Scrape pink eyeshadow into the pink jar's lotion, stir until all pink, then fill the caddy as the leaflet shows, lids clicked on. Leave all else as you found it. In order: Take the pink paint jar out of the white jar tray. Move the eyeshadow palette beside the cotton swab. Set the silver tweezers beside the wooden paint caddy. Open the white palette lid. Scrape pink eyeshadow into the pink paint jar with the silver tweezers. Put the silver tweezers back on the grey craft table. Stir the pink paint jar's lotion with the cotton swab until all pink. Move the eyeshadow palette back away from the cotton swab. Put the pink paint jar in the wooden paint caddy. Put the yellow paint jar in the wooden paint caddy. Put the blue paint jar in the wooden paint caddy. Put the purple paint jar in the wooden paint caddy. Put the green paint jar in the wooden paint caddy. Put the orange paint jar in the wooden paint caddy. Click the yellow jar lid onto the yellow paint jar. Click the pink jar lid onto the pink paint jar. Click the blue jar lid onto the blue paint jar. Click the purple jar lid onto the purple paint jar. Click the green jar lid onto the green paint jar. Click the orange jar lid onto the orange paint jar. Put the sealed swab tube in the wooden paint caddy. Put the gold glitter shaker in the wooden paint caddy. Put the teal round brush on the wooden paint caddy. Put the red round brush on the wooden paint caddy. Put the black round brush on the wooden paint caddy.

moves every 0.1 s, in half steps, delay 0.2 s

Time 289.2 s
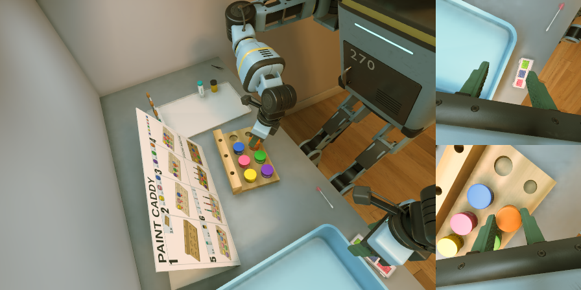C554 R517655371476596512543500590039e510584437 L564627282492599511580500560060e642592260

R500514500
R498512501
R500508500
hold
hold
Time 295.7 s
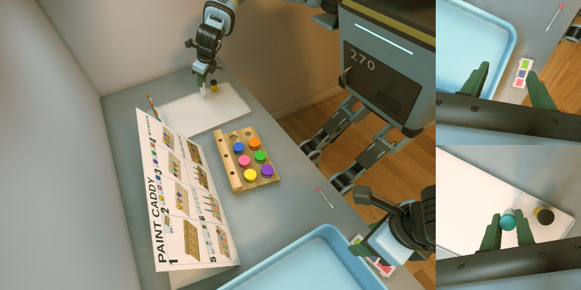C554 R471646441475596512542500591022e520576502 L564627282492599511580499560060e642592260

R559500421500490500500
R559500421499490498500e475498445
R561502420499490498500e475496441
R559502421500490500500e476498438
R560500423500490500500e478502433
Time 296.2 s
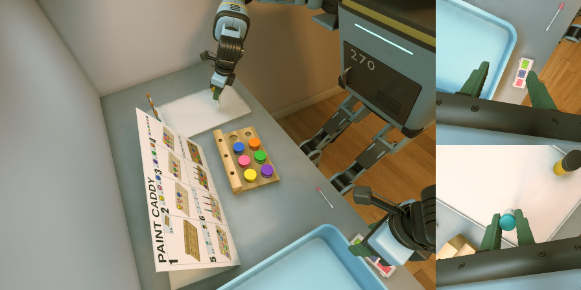C554 R487646419474596509533500594022e514576490 L564627281492599511580500560060e642592260

R561498420499490498500e480502429
R561500420499490498500e483506426
R559500421500490500500e486504422
R559500421500490500500e490506418
R554498426500492500500e495502418
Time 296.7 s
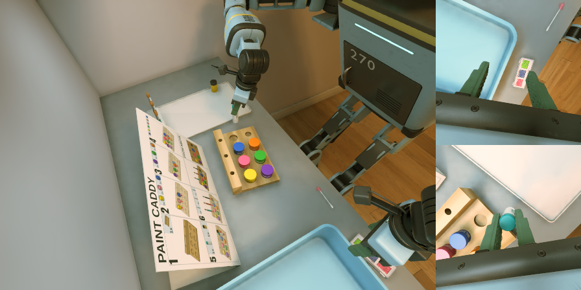C554 R504646398474596507524499597022e508576471 L564627281492599511580500560060e642592260

R534500456
R512502487
R500500500497498499500
hold
R500500500500500500500
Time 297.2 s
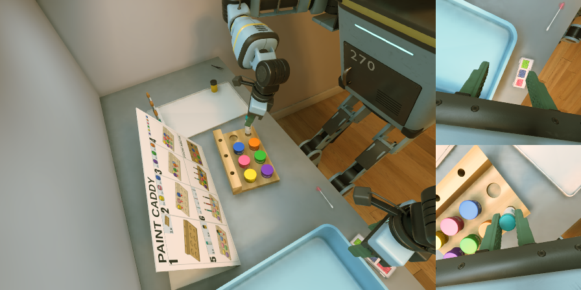C554 R513646386473596506519499598022e507577455 L564627281492599512580500560060e642592260

R500502500
R500510500
R500516500
R500520500
R500520500
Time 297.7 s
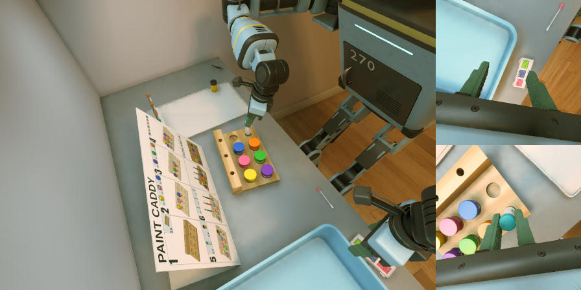C554 R513647386473596505519500598022e507577455 L564627281492599512580500560060e642592260

R500512500
R500504500
hold
hold
R500504500
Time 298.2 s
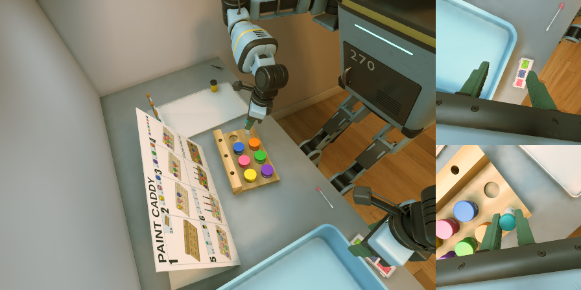C554 R513651386473596505519500598022e507580455 L564627281492599512580500560060e642592260

R500508500500500500511
hold
hold
hold
hold
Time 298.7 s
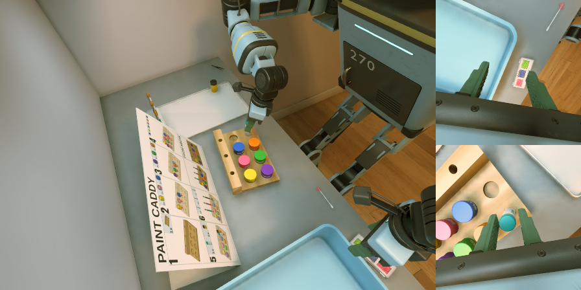C554 R513652386473596505519500598033e507580455 L564627281492599512580500560060e642592260

hold
R500462500
R496426506
R485428537499504498500e502456548
R470454569500508496500e505470582
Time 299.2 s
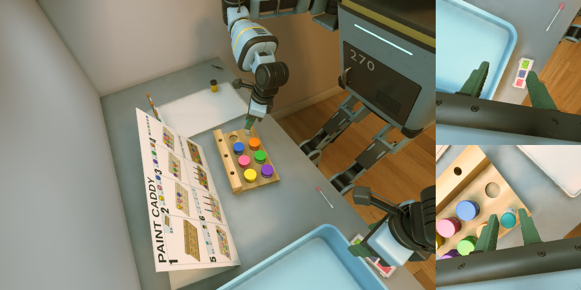C554 R513646386473596505519500598033e507579455 L564627281492599512580500560060e642592260

R459480588499510494500e512488599
R457502593499510494500e518500598
R457512593500510496500
R457518593500510496500
R459522592498510496500
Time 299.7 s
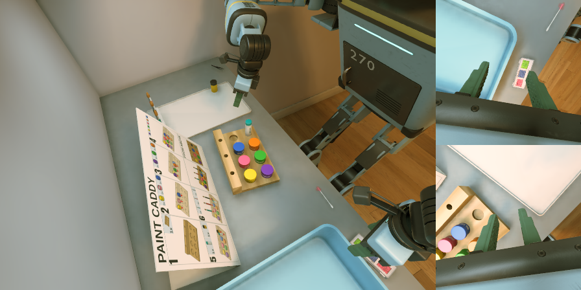C554 R504638406478597506526500596033e509572476 L564627281492599512580500560060e642592260

R459522592498510496507
R456520591500510496500e539504572
R456520591500510496500e540500567
R458520590497510495500
R459520592497510495500
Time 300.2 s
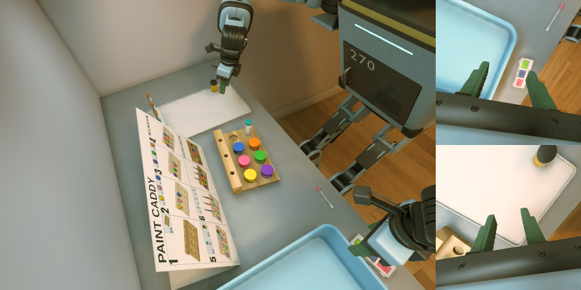C554 R492644431482598507535500594040e519576499 L564627281492599512580500560060e642592260

R459520592498510496500
R462520584498508496500
R475512553499506498500
R491504518
hold
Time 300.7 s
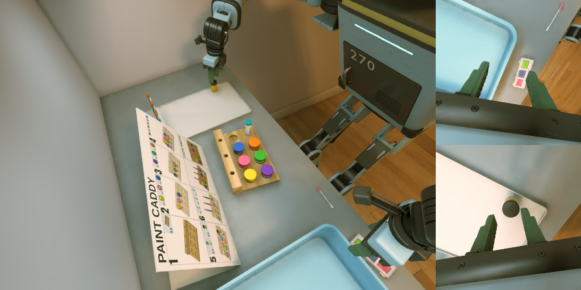C554 R481649455487599506543500590040e530578514 L564627281492599512580500560060e642592260

hold
hold
hold
R501532497
R503560496502498499500
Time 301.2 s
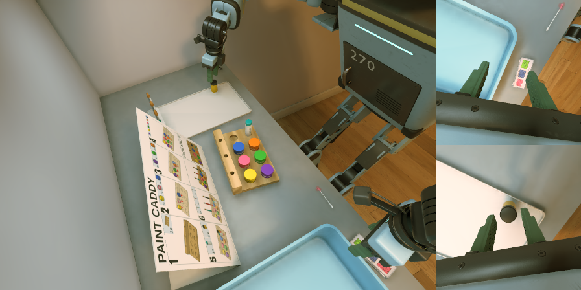C554 R481649456487599506544500590040e530578514 L564627281492599512580500560060e642592260

R501558497
R499536498e495504494
R500516500e496496496
R500504500
hold
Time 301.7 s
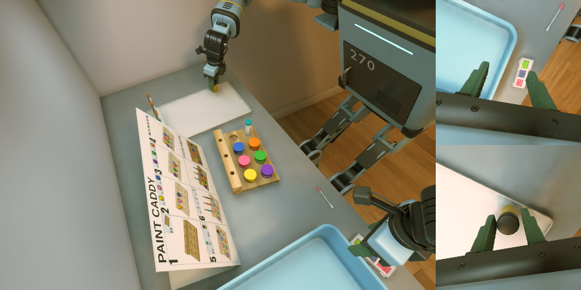C554 R481661455488599507543499590040e528581512 L564627281492599511580500560060e642592260

R500500500500500500486
hold
hold
hold
hold
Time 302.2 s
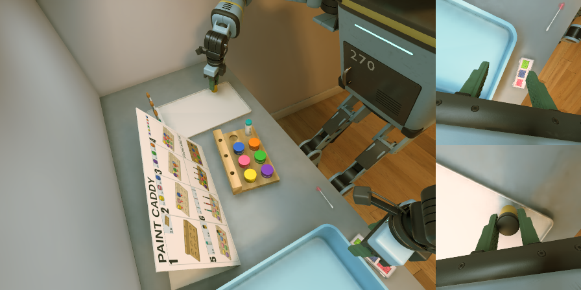C554 R481661455488599507543499590030e528580512 L564627281492599512580500560060e642592260

R500500500500500500495
hold
hold
R500474500
R501454493500498500500
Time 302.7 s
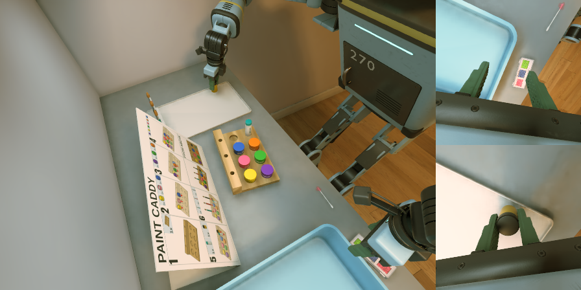C554 R481661455488599507543499590029e528580512 L564627281492599512580500560060e642592260

R511464459500488500500
R520488423500476500500
R522500406500472500500
R525500402500470500500
R524500405500470500500e460500437
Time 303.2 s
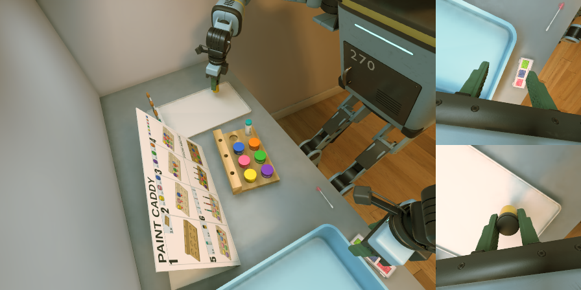C554 R484654444487599505532500595029e526579509 L564627281492599511580500560060e642592260

R523500403499470498500e461496435
R523500403497472499500e464496433
R524500405500472500500
R524498405500472500500
R526500404500470500500
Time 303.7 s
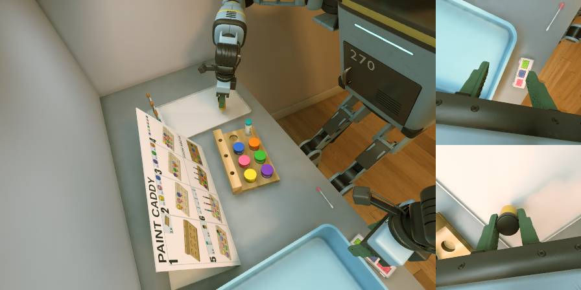C554 R491654417486599501504500600029e515579492 L564627281492599511580499560060e642592260

R524500405498470501500
R524500405498472501500e483502421
R524500405500472500500e486498415
R524498410500472500500
R515498445500482500500
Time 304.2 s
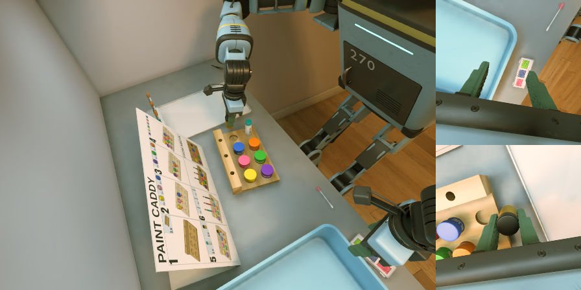C554 R498655391487599497477500597029e508580470 L564627281492599511580500560060e642592260

R504500482
hold
hold
R500508500
R498516501
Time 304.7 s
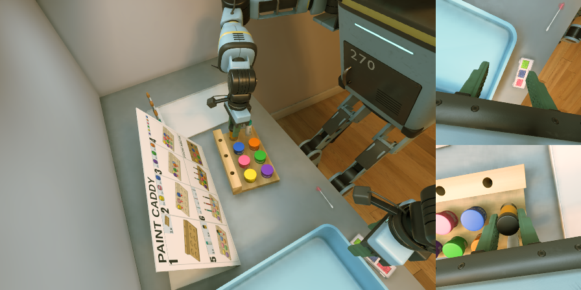C554 R500654382487599496466500594029e507581459 L564627282492599511580500560060e642592260

R498518501
R500516500
R500516500
R500514500
R500508500
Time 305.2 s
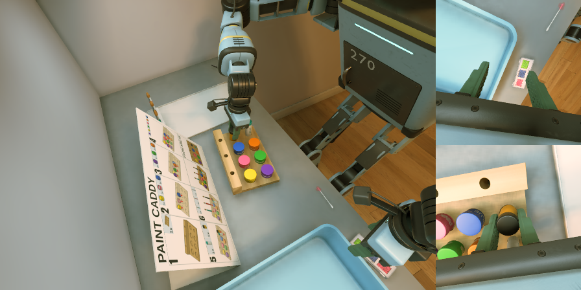C554 R500658382487599496466500594029e507583458 L564627281492599512580500560060e642592260

hold
hold
R500500500500500500510
hold
hold
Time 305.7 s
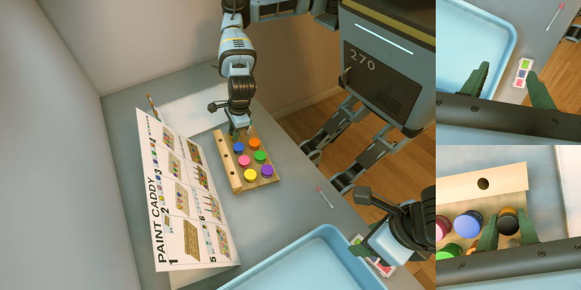C554 R500660382487599496467500594029e507584458 L564627281492599512580500560060e642592260

hold
hold
hold
R500460500
R492424502498500501485
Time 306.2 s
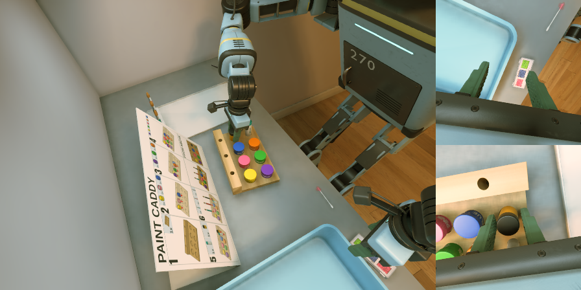C554 R500660382487599496467500594039e507584458 L564627281492599512580500560060e642592260

R457428508498500505500
R420456514497500508500e500472513
R398466515496500511500
R396466516495500512500
R401466516495500512500
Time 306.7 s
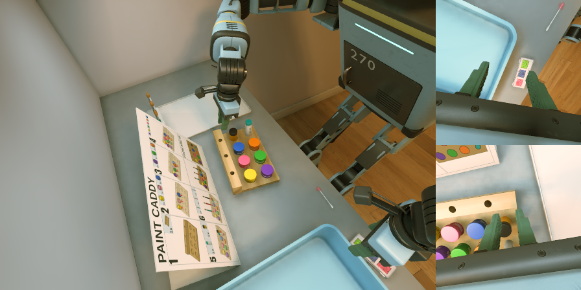C554 R488645383482598494467500594024e507577461 L564627281492599512580500560060e642592260

R398466515497500513500
R398466515497500513500
R400466514496500513500
R398466515496502513500
R398466515495502512500
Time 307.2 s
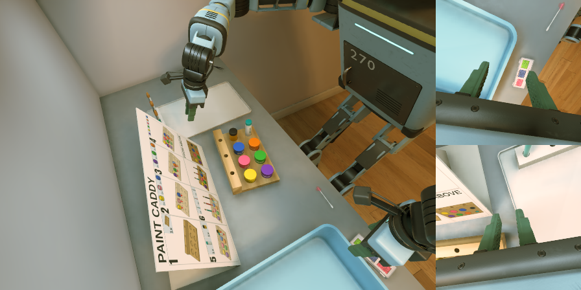C554 R460636387472596490467500594024e507574463 L564627281492599512580500560060e642592260

R400466514495500512500
R407470515497500513500
R444482508
R480494501
R499500498499500503500
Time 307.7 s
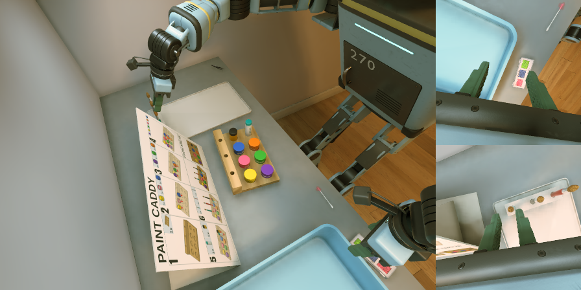C554 R433628392462592487467500594024e507574456 L564627281492599511580500560060e642592260

hold
hold
R496506500
R495516498
R496536497
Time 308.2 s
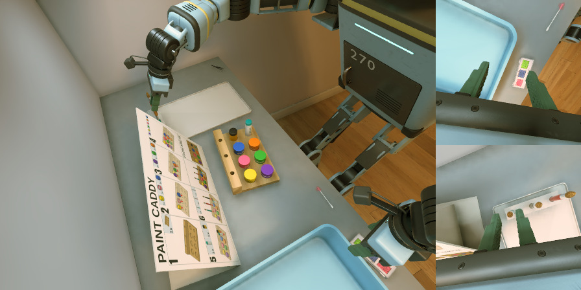C554 R432627391461591486467500594024e507574455 L564627281492599512580500560060e642592260

R497554499
R500564500
R500562500
R500550500500498500500
R500534500
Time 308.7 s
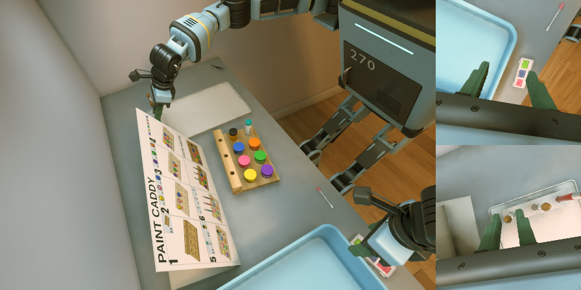C554 R432640391461591486467500594024e507579453 L564627281492599512580500560060e642592260

R500516500500500500500
hold
R500500500
R500500500500500500484
hold
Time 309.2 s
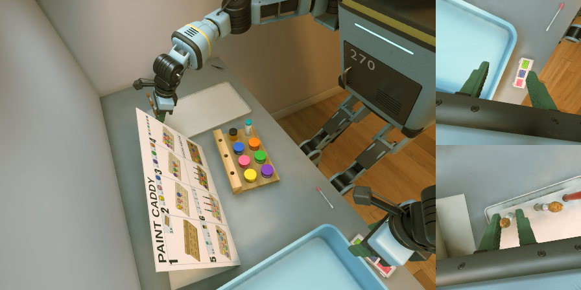C554 R432646391462591486467500594024e507583452 L564627281492599512580500560060e642592260

hold
hold
hold
R500500500500500500496
hold
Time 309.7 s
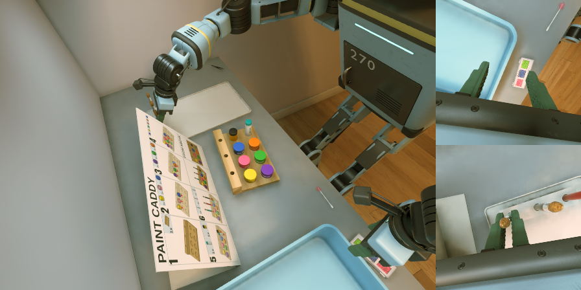C554 R432646391462591486467500594011e507583452 L564627281492599512580500560060e642592260

hold
R500452500e499468507
R508410498
R540428487
R577478475
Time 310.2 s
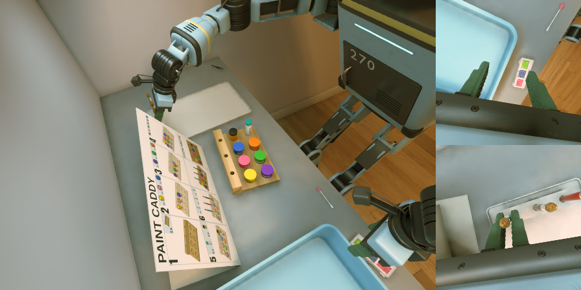C554 R432639391461591486467500594011e507581453 L563627281492599512580500560060e642592260

R591498468
R595498466
R595498466
R595498466
R592498461
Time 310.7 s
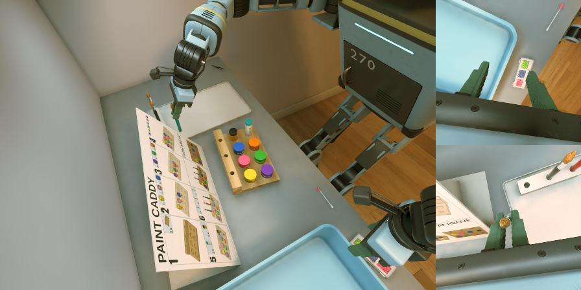C554 R453633384461591486467500594011e507573461 L564627281492599512580499560060e642592260

R588498452e499486471
R577498439
R570498429
R563496419
R556496416
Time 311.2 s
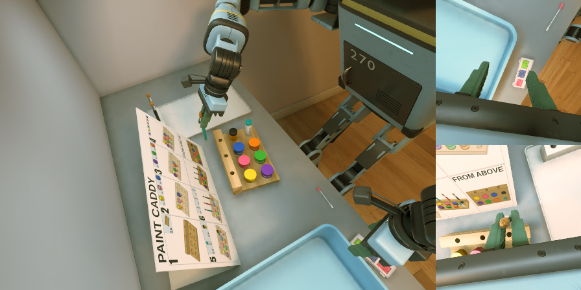C554 R477632371462591487467500594011e507571456 L564627281492599511580500560060e642592260

R552498416
R552498416e519496417
R552498416
R549496419
R531498451
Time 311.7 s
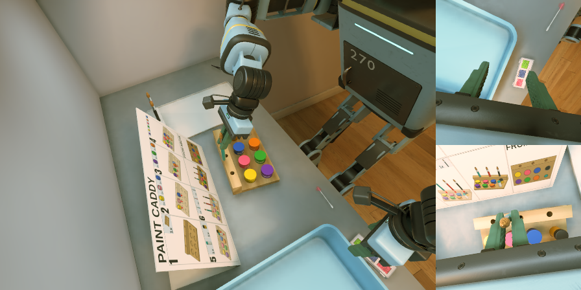C554 R492631348462591487467500594011e510571434 L564627281492599511580500560060e642592260

hold
R498500501
hold
R500502500
R499510498
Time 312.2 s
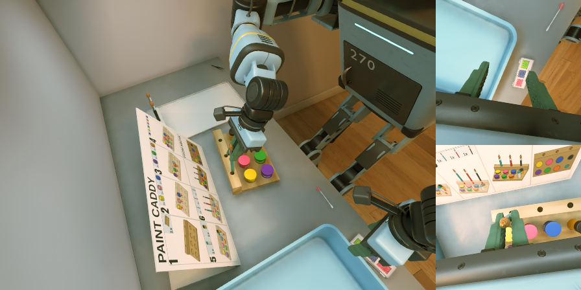C554 R497631339462591487467500594011e514571423 L564627282492599511580500560060e642592260

R496518500
R496518500
R498516501
R500516500
R500516500
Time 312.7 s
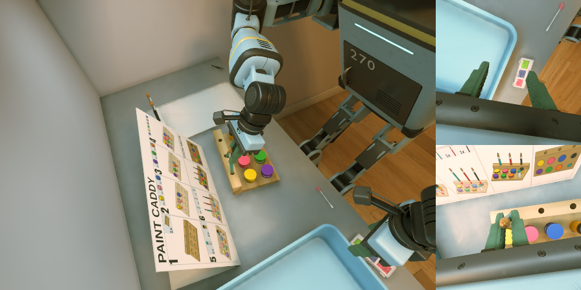C554 R497634339462591487467500594011e514573423 L564627281492599512580500560060e642592260

R500510500
hold
hold
R500522500
R500544500
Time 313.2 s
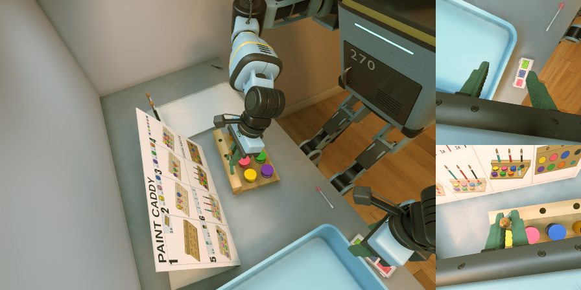C554 R497637339462591487467500594011e514574423 L564627281492599512580500560060e642592260

R500544500
R500530500
R500514500
hold
hold
